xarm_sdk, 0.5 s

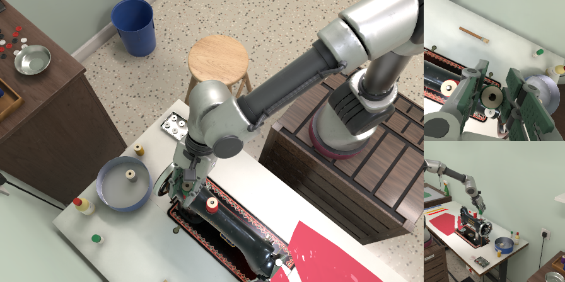R 742 -265 325, 50 9 -86, 17 -99 0, 28. Camera 854 -85 1138, -28 -24 -93, -66 75 0
arm.set_servo_cartesian([742.1, -265.0, 325.2, -179.8, -30.4, 9.7])
arm.set_gripper_position(214)

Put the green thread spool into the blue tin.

arm.set_servo_cartesian([762.8, -310.9, 340.6, -179.6, -30.8, 8.6])
arm.set_gripper_position(140)
